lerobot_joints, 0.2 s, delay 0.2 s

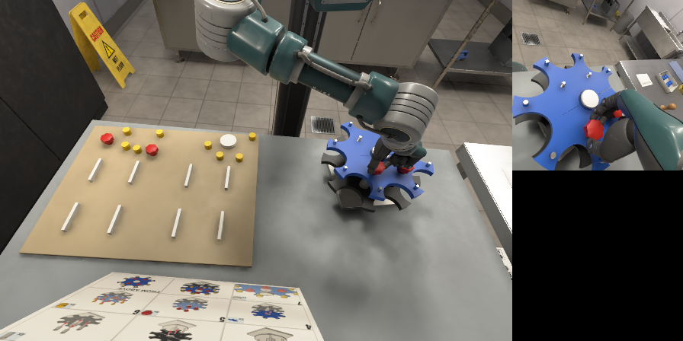R joints 83 30 -96 85 114 -64 -67, 511 -2 156, 3 -9 -100, -39 92 -9, 27, tips 13 25 124, 24 66 126, 7 67 125, -10 41 63, -21 40 56. Torso joints 822. Base. Camera 808 -357 611, -58 13 -81, 17 98 4
{"j1.pos": 82.8, "j2.pos": 30.4, "j3.pos": -96.3, "j4.pos": 85.0, "j5.pos": 113.8, "j6.pos": -64.4, "j7.pos": -66.7, "grip.pos": 28, "thumb_x.pos": 13.5, "thumb_y.pos": 25.3, "thumb_z.pos": 124.3, "index_x.pos": 24.4, "index_y.pos": 66.5, "index_z.pos": 125.9, "middle_x.pos": 6.6, "middle_y.pos": 67.4, "middle_z.pos": 125.1, "ring_x.pos": -9.6, "ring_y.pos": 40.6, "ring_z.pos": 62.8, "little_x.pos": -21.0, "little_y.pos": 39.6, "little_z.pos": 56.3, "t1.pos": 822.0, "forward.pos": 0.0, "left.pos": 0.0, "turn_left.pos": 0.0}

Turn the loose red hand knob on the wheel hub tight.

{"j1.pos": 89.6, "j2.pos": 36.3, "j3.pos": -107.5, "j4.pos": 100.1, "j5.pos": 91.0, "j6.pos": -41.1, "j7.pos": -9.3, "grip.pos": 12, "thumb_x.pos": 17.4, "thumb_y.pos": 48.0, "thumb_z.pos": 117.4, "index_x.pos": 22.2, "index_y.pos": 53.3, "index_z.pos": 121.8, "middle_x.pos": 5.5, "middle_y.pos": 57.3, "middle_z.pos": 121.1, "ring_x.pos": -9.6, "ring_y.pos": 40.6, "ring_z.pos": 58.9, "little_x.pos": -21.0, "little_y.pos": 40.2, "little_z.pos": 52.9, "t1.pos": 825.4, "forward.pos": 0.1, "left.pos": 0.0, "turn_left.pos": 0.0}
